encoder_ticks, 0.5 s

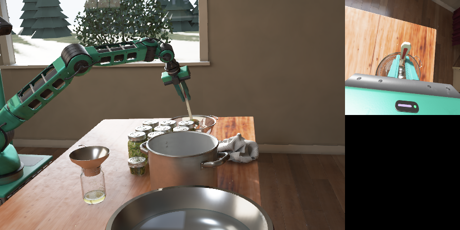R joints -16 47 35 54 22 54 -79, 979 426 185, 24 44 -87, 96 -1 26, 19. Camera 1253 -1371 622, -18 94 -28, 98 18 -4
1864,2578,2452,2661,2298,2659,1152,19

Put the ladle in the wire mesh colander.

1829,2649,2456,2619,2302,2616,1147,0
